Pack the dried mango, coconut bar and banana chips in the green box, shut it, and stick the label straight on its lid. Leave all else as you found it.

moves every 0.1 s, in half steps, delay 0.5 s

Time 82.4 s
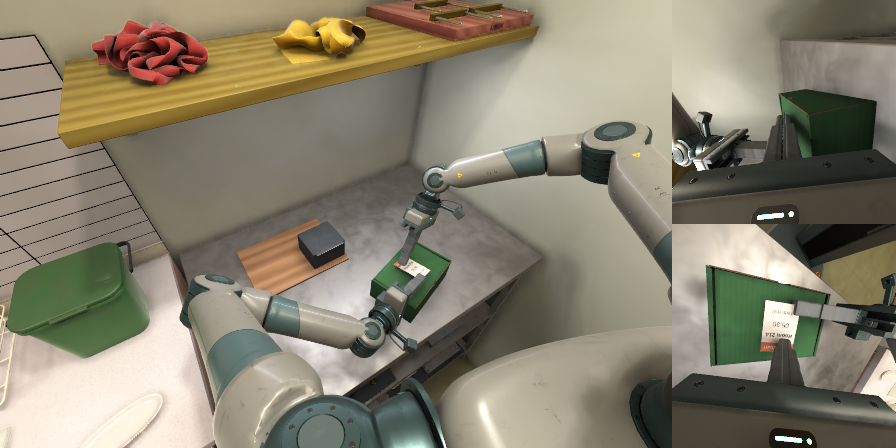C545 R549683387473591468440458432000e637584377 L560681374565519574487598485000e439636327

L503498497500500500509
hold
hold
hold
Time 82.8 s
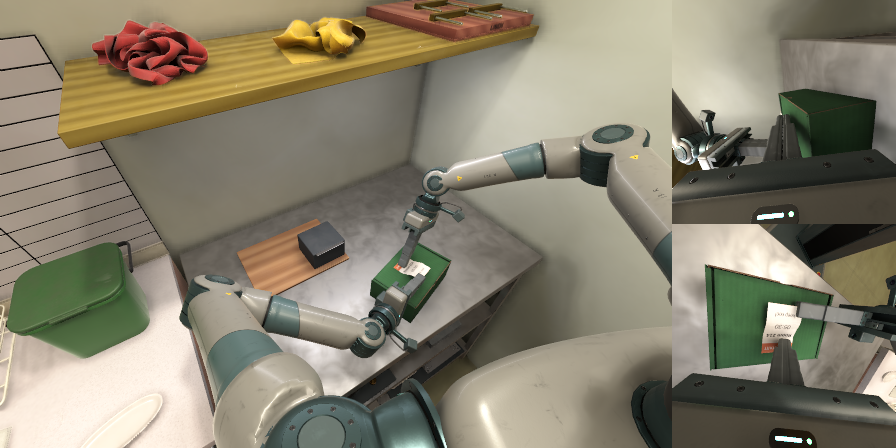C545 R549684387473591468440458432000e637585377 L560682374564520574487598485000e439636327

hold
hold
R500504498 L500496498
R500506498 L501494496
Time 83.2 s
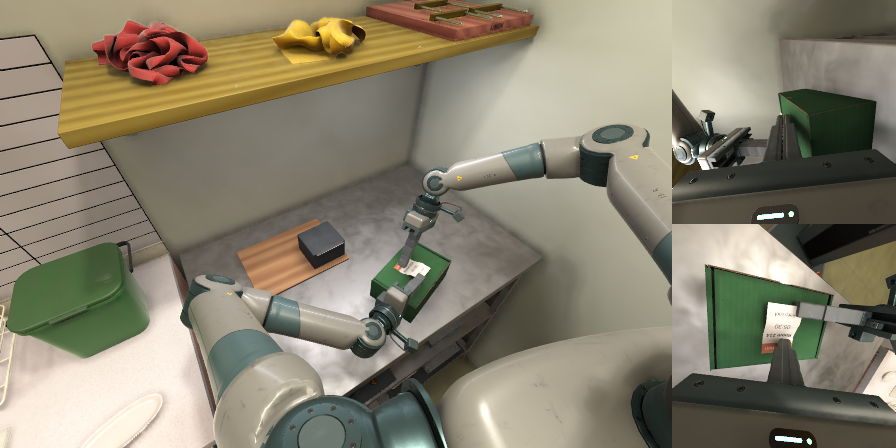C545 R549684387473591468440458432000e637585377 L560682374564520574487598485001e439636327

L510492486
L515494473
R500506498 L513494462
L502494457
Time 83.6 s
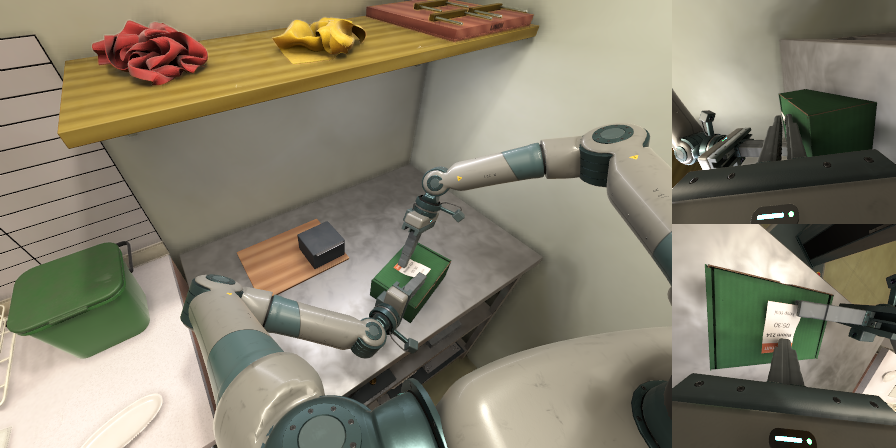C545 R549684387473591468440458432000e637585377 L561681374564520574487598485008e439636327

L484492457502500499500
R500504498500500500500 L468488455
R500494498 L450480453
R503484495 L436470449500500500500
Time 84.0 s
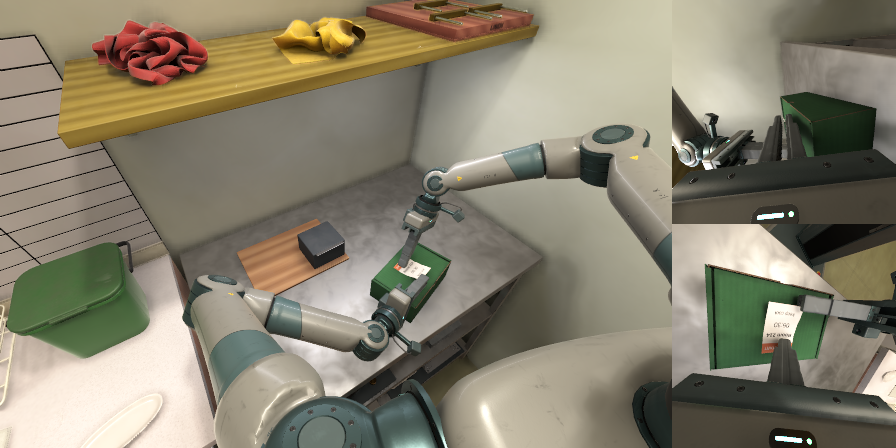C545 R549684387473591468440458432000e637585377 L562681371564520574487598485008e440636327

R516480483 L426462449
R530480470e531478493 L425458446
R535494467e531486493 L433462453
R530504472 L450470461
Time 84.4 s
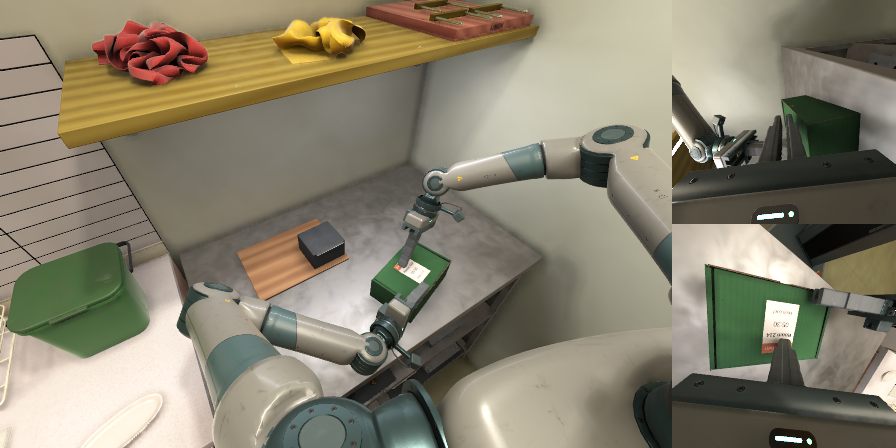C545 R549684387472591468440458432000e637585377 L559679364564519574488598486008e438638324

R518516484 L470484478
R510522494 L486492490
R504518499
R502506499
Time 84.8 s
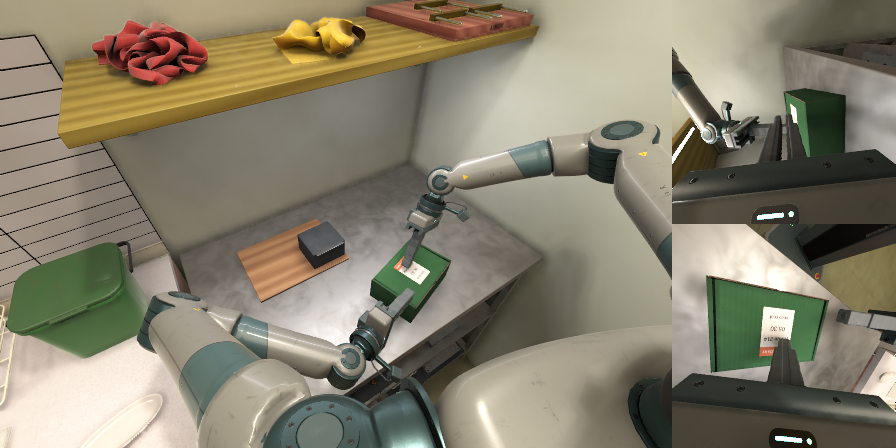C545 R552682384473591468440458432000e640583376 L546673355564519574487598485008e426633315

R502492499
R505482495
R516478483
R530482472
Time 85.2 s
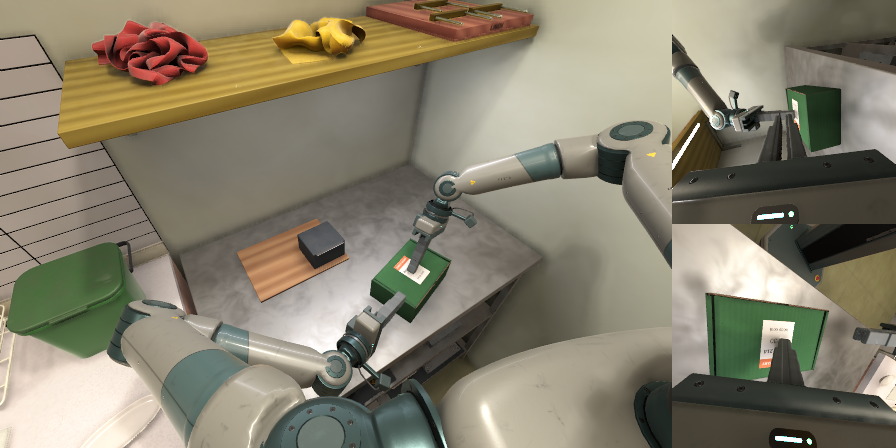C545 R555684382472591468440458432000e643583375 L541670351564519574488598486008e418629309

R534494469
R529506474
R516516485
R506522493
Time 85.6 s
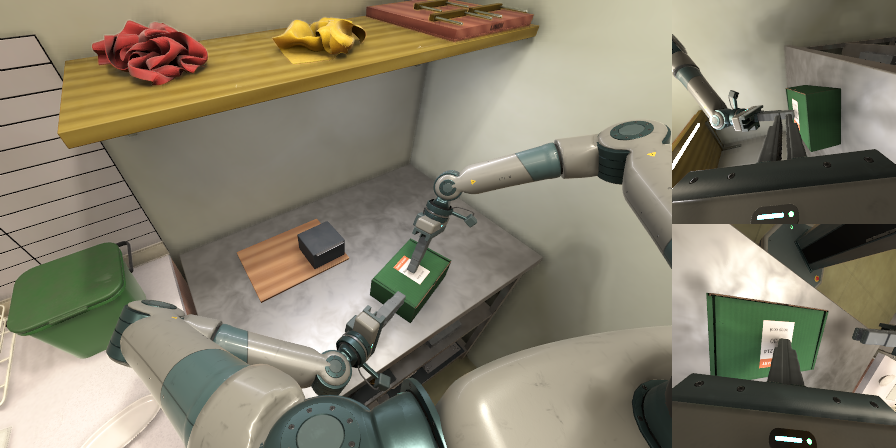C545 R555683382473591468440458432000e644583375 L541670352564519574488598486008e418629308

R502516499
R500508498
hold
hold
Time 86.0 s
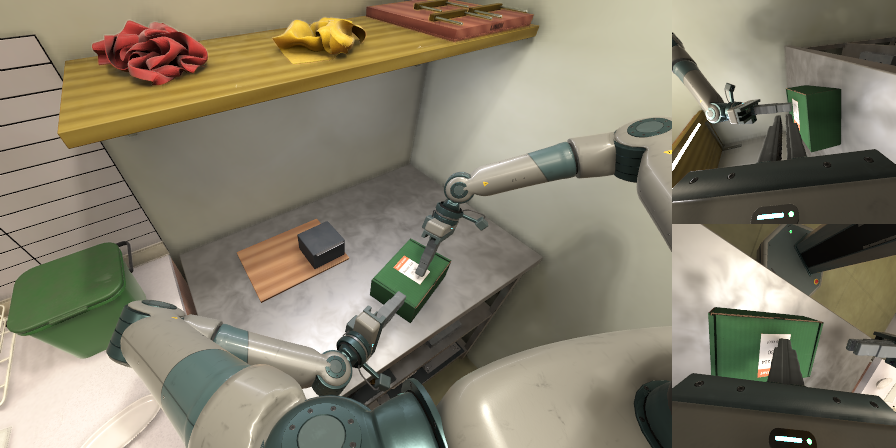C545 R560682377473591468440458432000e649580374 L541670351564519574488598486008e418629308

hold
hold
L500500498
hold
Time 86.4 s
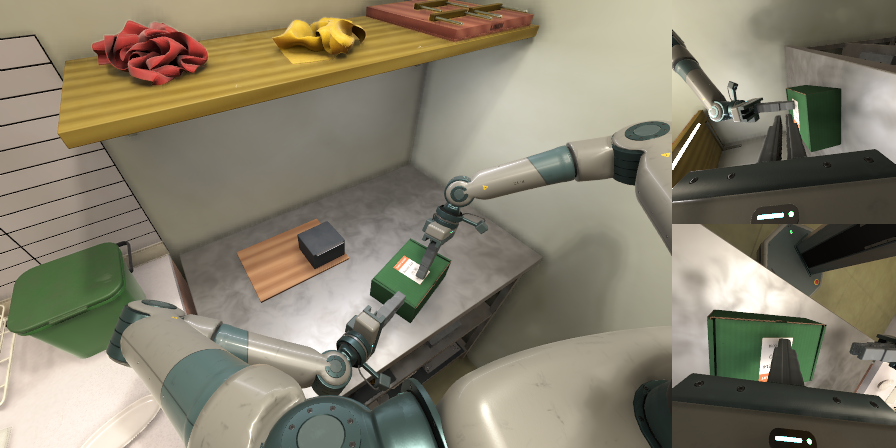C545 R560684377472591468440458432000e650582374 L541670351564519574488598486008e418629308

hold
R500480498 L489488510500500500540
R502456499500500500540 L476476521500500500540
R509432506500500500540 L466464531500500500527
R520426519500500500540e519458490 L462460530
R542428545500500500513 L462460530
R567436572 L463460532
R584440593 L463462532
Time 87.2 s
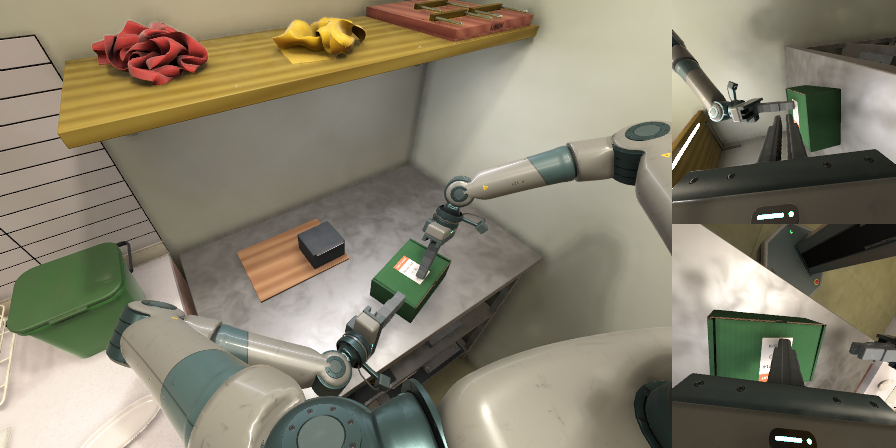C545 R560684377473591468440458432000e650582374 L540670352564519574488598486023e418629308

R588444596 L468466529
R574450582 L479478518
R557462561 L490488508
R533476535
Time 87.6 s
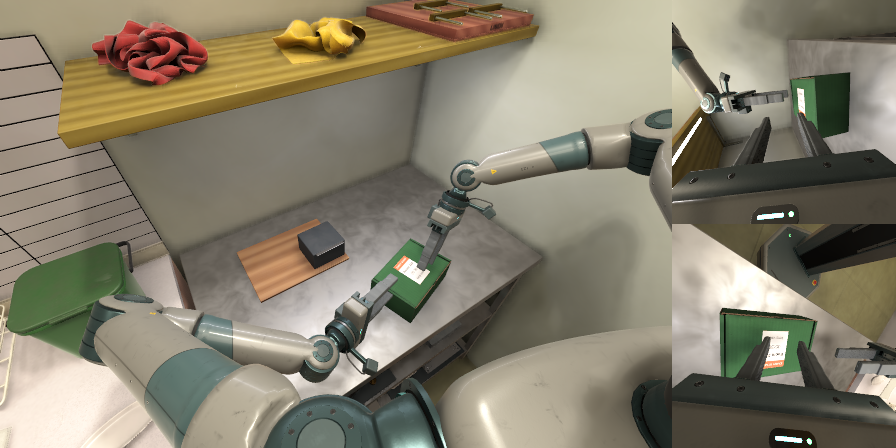C545 R563673380473591468440458432050e653575372 L534664357564519574488598485050e412620306

hold
hold
hold
hold
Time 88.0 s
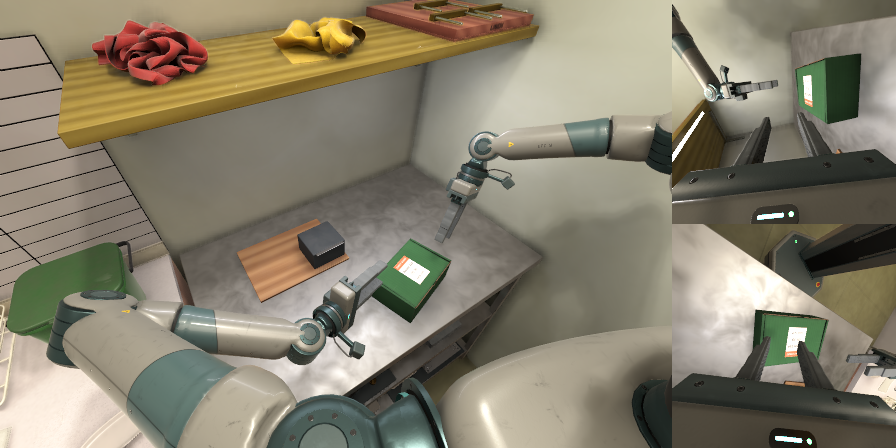C545 R578663397472590468440457432050e660573369 L528658363564519574488598485050e408612302

hold
hold
hold
hold
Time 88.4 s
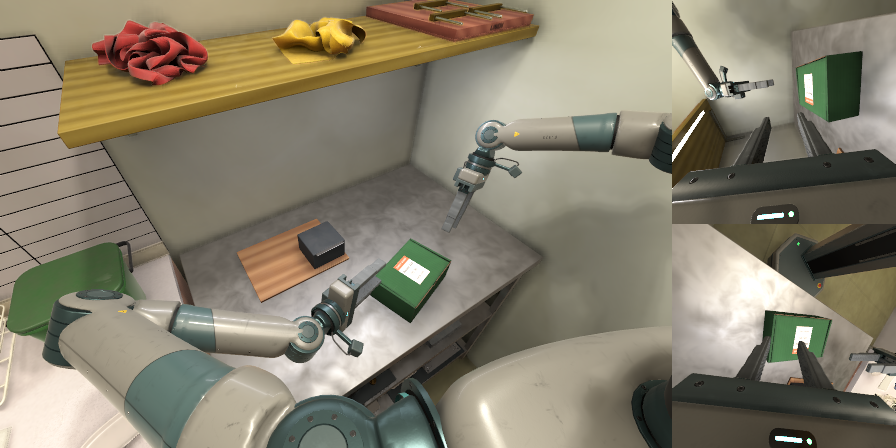C545 R582660401472591468440457432050e661573369 L528658363564519574488598485050e407611302

hold
hold
hold
hold
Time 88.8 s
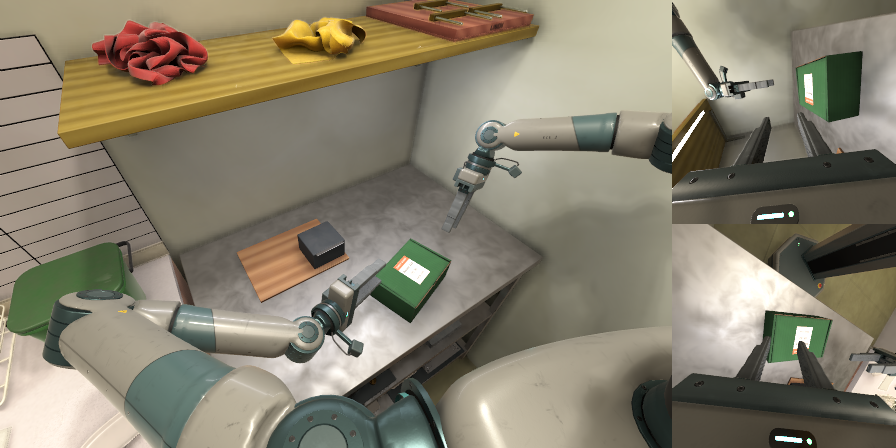C545 R582660401472591468440458432050e661573369 L528658363564519574488598485050e407611302

hold
hold
hold
hold
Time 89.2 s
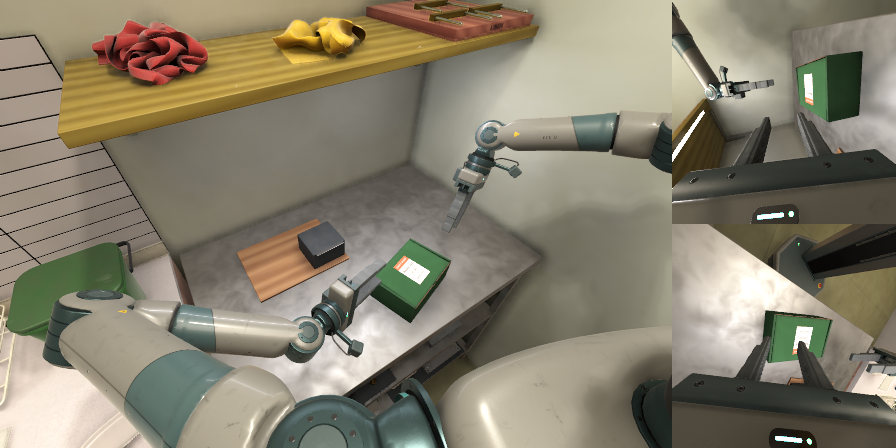C545 R582660401472591468440458432050e661573369 L528658363564519574488598485050e407611302

done
